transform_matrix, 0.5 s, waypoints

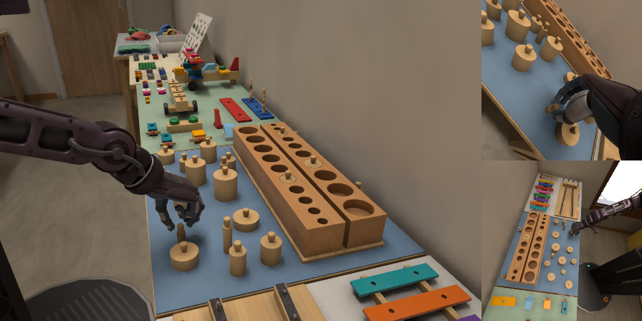R 171 -392 44, 0 0 -100, 97 -26 0, 19, tips 13 24 105, 20 55 105, 5 55 106, -9 33 56, -18 33 50. Base. Camera -116 -827 423, 64 62 -45, 70 -72 -1
matrix: 0.259 0.966 0.001 0.171 0.966 -0.259 0.004 -0.392 0.004 0.000 -1.000 0.044; gripper: 0.019; thumb: 0.013 0.024 0.105; index: 0.020 0.055 0.105; middle: 0.005 0.055 0.106; ring: -0.009 0.033 0.056; little: -0.018 0.033 0.050
base: 0.000 0.000 0.000

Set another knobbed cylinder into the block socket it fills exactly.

matrix: 0.258 0.966 0.001 0.171 0.966 -0.258 0.003 -0.392 0.003 0.000 -1.000 0.033; gripper: 0.000; thumb: 0.013 0.034 0.105; index: 0.019 0.044 0.106; middle: 0.005 0.044 0.106; ring: -0.009 0.034 0.055; little: -0.018 0.033 0.049
